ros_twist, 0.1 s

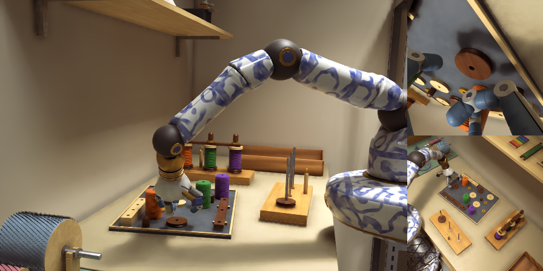R 611 127 823, 11 -50 -86, 87 46 -16, 66, tips 0 -50 140, -18 -10 99, -45 26 147. Base. Camera 258 1121 1189, 27 -95 -14, -96 -27 2

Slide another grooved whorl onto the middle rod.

twist: {linear: {x: -0.001, y: 0.005, z: -0.071}, angular: {x: -0.03, y: 0.03, z: 0.00}}
gripper: {position: 0.066}
thumb: {thumb_x: 0.000, thumb_y: 0.000, thumb_z: 0.000}
index: {index_x: 0.000, index_y: 0.000, index_z: 0.000}
middle: {middle_x: 0.000, middle_y: 0.000, middle_z: 0.000}
cmd_vel: {linear: {x: 0.000, y: 0.000}, angular: {z: 0.00}}
